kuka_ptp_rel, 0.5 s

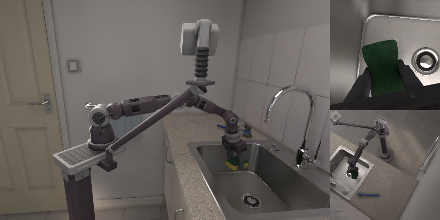R joints 45 74 5 39 1 50 -20, 551 -456 864, 27 -12 -96, -42 -91 0, 51. Camera -315 -684 1359, 76 60 -27, 62 -78 2

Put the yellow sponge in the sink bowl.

PTP_REL {A1 0.12, A2 10.69, A3 1.29, A4 -6.98, A5 -1.50, A6 -3.66, A7 -0.29}
GRIP(50.0)
